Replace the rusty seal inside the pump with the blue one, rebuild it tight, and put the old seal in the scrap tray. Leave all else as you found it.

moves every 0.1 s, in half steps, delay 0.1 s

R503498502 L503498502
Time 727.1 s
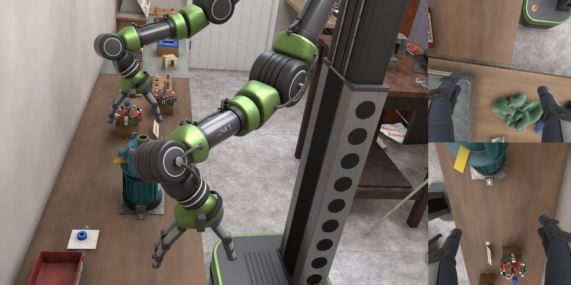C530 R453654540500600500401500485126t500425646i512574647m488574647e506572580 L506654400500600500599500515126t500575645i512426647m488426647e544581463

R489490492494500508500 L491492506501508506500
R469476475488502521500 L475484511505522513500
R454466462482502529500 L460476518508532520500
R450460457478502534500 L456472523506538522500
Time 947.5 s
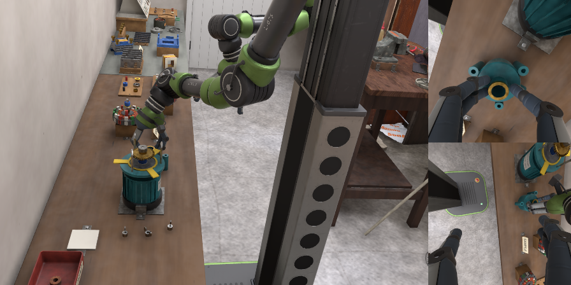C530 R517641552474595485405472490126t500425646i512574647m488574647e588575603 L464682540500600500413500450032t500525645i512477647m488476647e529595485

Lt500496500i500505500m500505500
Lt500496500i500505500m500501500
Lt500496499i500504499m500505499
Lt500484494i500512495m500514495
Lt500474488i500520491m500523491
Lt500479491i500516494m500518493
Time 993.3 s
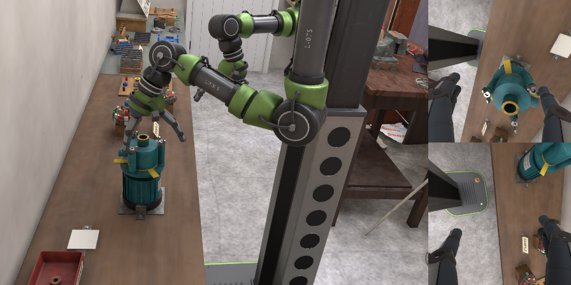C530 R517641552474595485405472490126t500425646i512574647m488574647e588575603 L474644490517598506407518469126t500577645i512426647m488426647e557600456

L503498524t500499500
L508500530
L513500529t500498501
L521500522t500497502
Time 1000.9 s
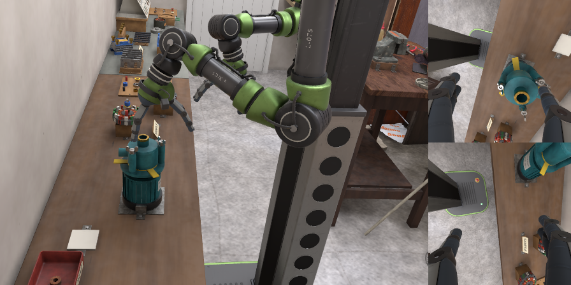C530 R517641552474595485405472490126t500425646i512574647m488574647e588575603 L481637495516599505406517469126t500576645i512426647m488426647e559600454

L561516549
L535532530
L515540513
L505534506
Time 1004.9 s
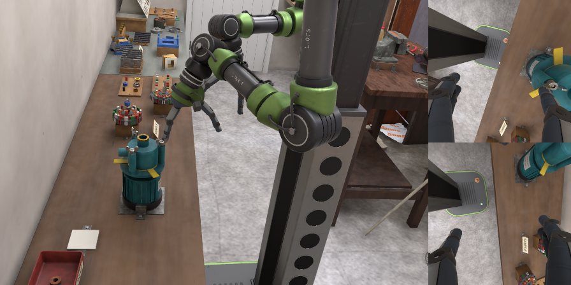C530 R517641552474595485405472490126t500425646i512574647m488574647e588575603 L498644508516599506406517470126t500576645i512426647m488426647e561599446

L504502463
L496500465t500499501
L486500468t500503499
L480500476
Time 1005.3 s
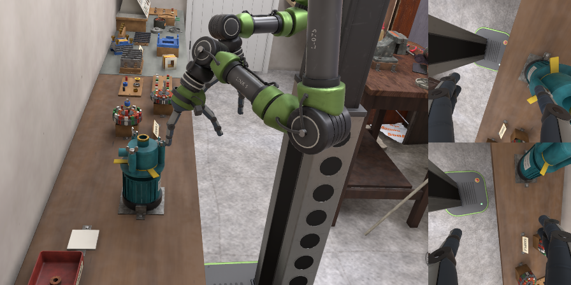C530 R517641552474595485405472490126t500425646i512574647m488574647e588575603 L499644503516598506406517470126t500571648i512426647m488426647e565598443

L473500486t500505498
L472500497t500506497
L474500506t500507497
L480500515
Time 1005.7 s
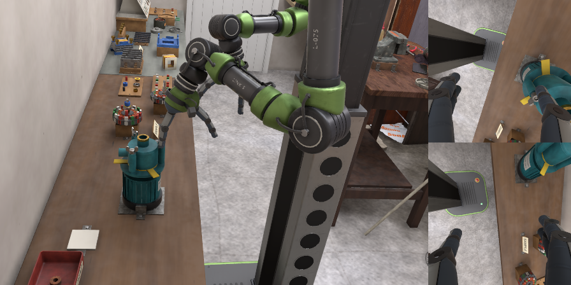C530 R517641552473595485405472490126t500425646i512574647m488574647e588575603 L495644500517598506407518469126t500572647i512426647m488426647e565598445

L484498523
L490498527
L497500532
L506500533
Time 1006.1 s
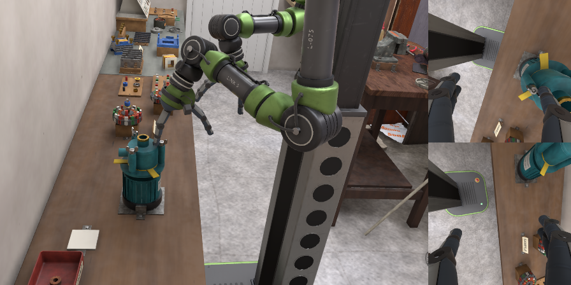C530 R517641551474595485405472490126t500425646i512574647m488574647e588575603 L492644504516598506407517468126t500577645i512426647m488426647e562599448

L514500532
L520500524t500498501
L526500516t500496501
L527500504t500495502
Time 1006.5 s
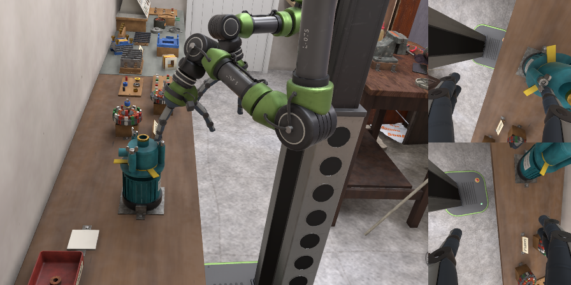C530 R517641552474595485405472490126t500425646i512574647m488574647e588575603 L494644509516599506407517469126t500580643i512426647m488426647e559600449

L526500494t500494502
L523500485t500494503
L519500477t500494503
L512500469
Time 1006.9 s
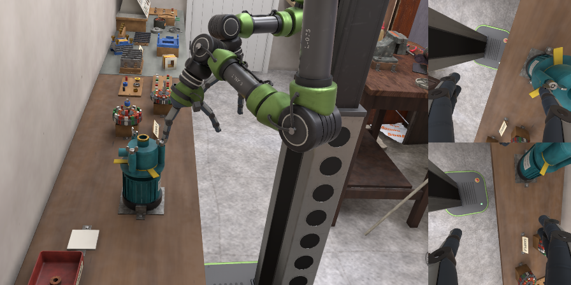C530 R517641552474595485405472490126t500425646i512574647m488574647e588575603 L498644508516599506406517470126t500576645i512426647m488426647e561599446

L507502463t500496502
L496500465t500499500
L488500469t500502499
L480500476t500504498
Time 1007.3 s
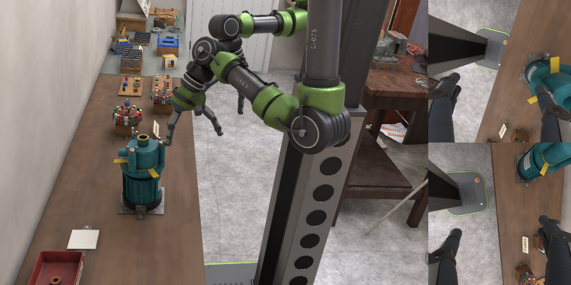C530 R517641552473595485405472490126t500425646i512574647m488574647e588575603 L499644503516598506406517470126t500570647i512426647m488426647e565598443

L474500484t500505498
L473500493t500506498
L473500503t500507497
L478500514
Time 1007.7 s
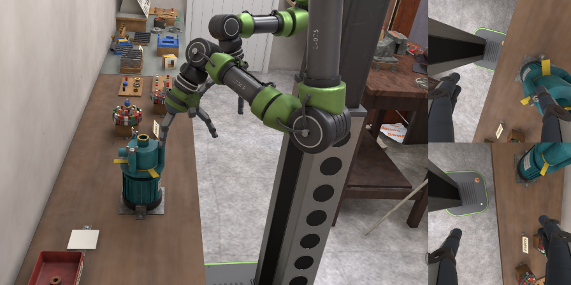C530 R517641552473595485405472490126t500425646i512574647m488574647e588575603 L495644500517598506407518469126t500573646i512426647m488426647e565598445

L481498523t500505498
L489498529
L497500532
L506500533
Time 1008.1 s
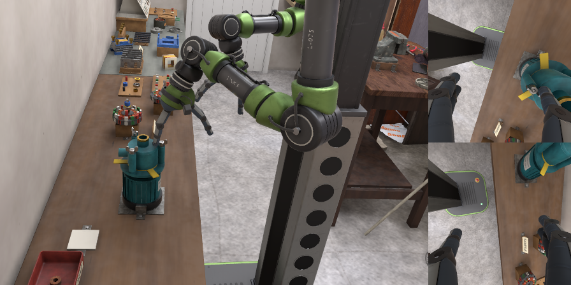C530 R517641551474595485405472490126t500425646i512574647m488574647e588575603 L492644504517598506407517468126t500578645i512426647m488426647e562599448

L512500531
L515500523t500498501
L518500516t500495502
L519500508t500493503
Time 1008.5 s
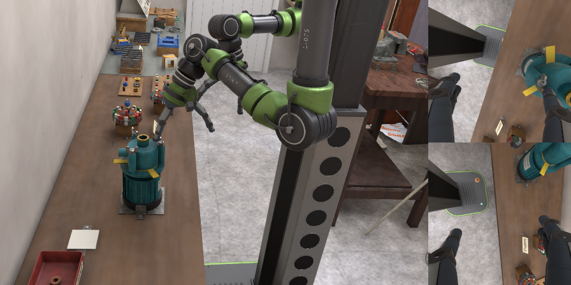C530 R517641551474595485405472490126t500425646i512574647m488574647e588575603 L493644508516599506407517468126t500582642i512426647m488426647e559600449

L521500505t500492504
L522500501t500490504
L521500498t500488505
L522500493t500487506
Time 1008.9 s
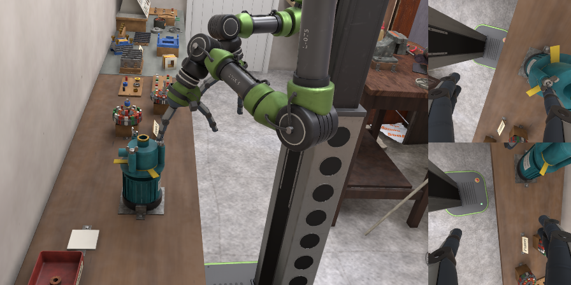C530 R517641552474595485405472490126t500425646i512574647m488574647e588575603 L496644509516599506406517469126t500582642i512426647m488426647e560599448

L521500491t500485506
L519500491t500484507
L516500492t500482507
Lt500481508
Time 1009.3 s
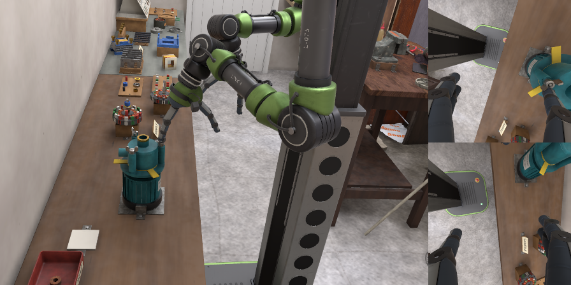C530 R516641552474595485405472490126t500425646i512574647m488574647e588575603 L497644508516599506406517470126t500582642i512426647m488426647e561599446

Lt500480508
Lt500479508
Lt500479508
L510500500t500478508
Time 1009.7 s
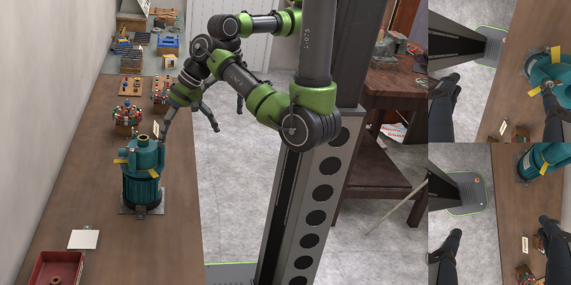C530 R516641552474595485405472490126t500425646i512574647m488574647e588574603 L496644508516599506406517471126t500580643i512426647m488426647e561599446

L503498507t500477508
L501484508t500478507
L502464504t500482505
L478456504t500501500
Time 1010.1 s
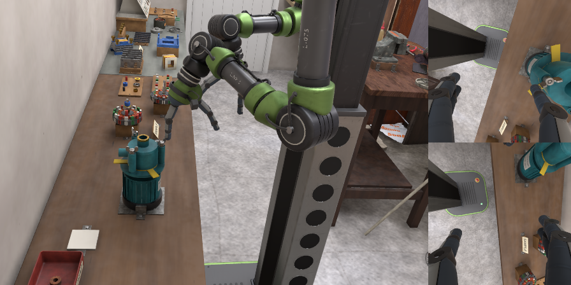C530 R517641552474595485405472490126t500425646i512574647m488574647e588574603 L496643509516599506406517470121t500564650i512426647m488426647e560599447

L447466506t500513496
L419482511t500515495
L406494511t500511496
L405500513
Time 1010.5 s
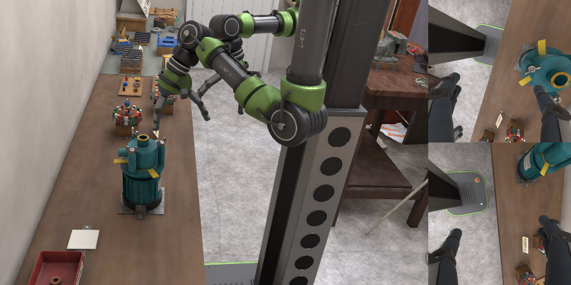C530 R517641552473595485405472490126t500425646i512574647m488574647e588575603 L487637511516598506407518469126t500571647i512426647m488426647e555600454

L409504511
L434516507
L463528503
L490536500
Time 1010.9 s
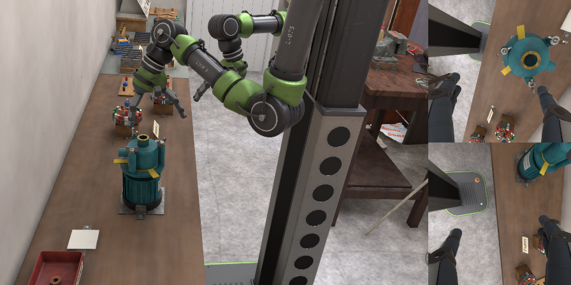C530 R517641552474595485405472490126t500425646i512574647m488574647e588575603 L471639513517598506407518469126t500575646i512426647m488426647e545601463

L500532500
L505522506
L508510520
L515502528
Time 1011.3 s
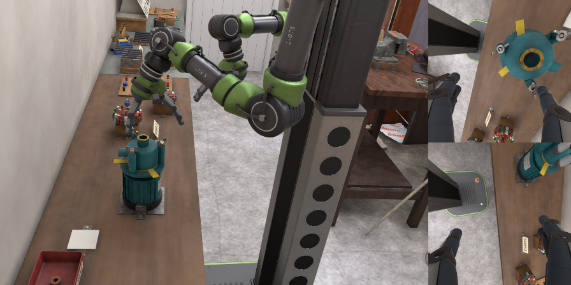C530 R517641552474595485405472490126t500425646i512574647m488574647e588575603 L471644514516598506407517469126t500575646i512426647m488426647e545601463

L519500528
L524500522
L528500513t500497501
L529498501t500496502
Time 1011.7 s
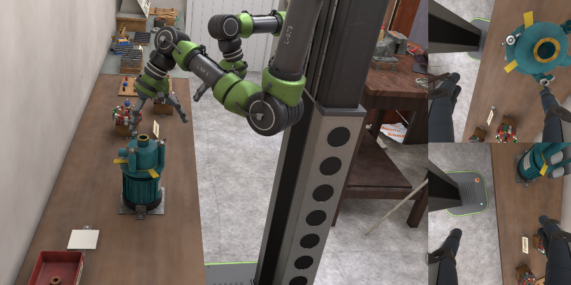C530 R517641552474595485405472490126t500425646i512574647m488574647e588575603 L474644518516599506407517469126t500578644i512426647m488426647e545601464

L526498491
L521498488t500495502
hold
hold
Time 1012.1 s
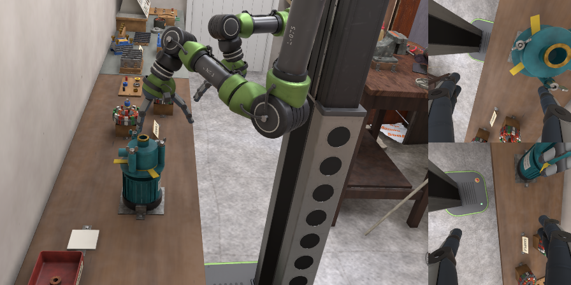C530 R517641552474595485405472490126t500425646i512574647m488574647e588575603 L478644518516599506406517469126t500575645i512426647m488426647e547601462

Lt500498501
hold
hold
L503500490
L507500480t500501500
